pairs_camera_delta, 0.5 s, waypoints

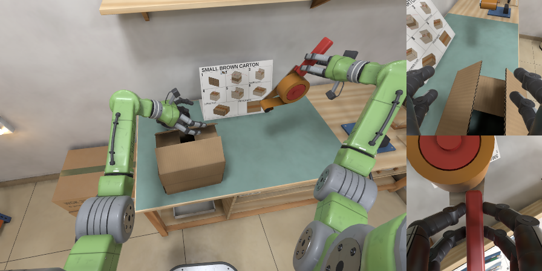R 366 -245 682, -42 -42 81, -86 -8 -50, 15, tips 18 -15 146, 18 16 146, -18 16 145, -18 -15 145. L -34 -68 735, 75 9 66, 41 72 -56, 104, tips 18 60 146, 18 -60 146, -18 -60 147, -18 60 146. Base. Head -4 52. Camera 1594, 0 -61 -79

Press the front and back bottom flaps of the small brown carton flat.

R: position x=-2 y=-1 z=-2 rotation rx=+0.0 ry=-0.1 rz=+0.1 grip=-14 thumb thumb_x=+0 thumb_y=+33 thumb_z=-21 index index_x=+0 index_y=-46 index_z=-34 middle middle_x=+0 middle_y=-45 middle_z=-32 ring ring_x=+0 ring_y=+43 ring_z=-29 | L: position x=-1 y=+0 z=-1 grip=+1 thumb thumb_x=+0 thumb_y=+1 thumb_z=+0 index index_x=+0 index_y=+0 index_z=+0 middle middle_x=+0 middle_y=-1 middle_z=+0 ring ring_x=+0 ring_y=+0 ring_z=+0 | base forward=-34 left=+110 turn_left=-1.9
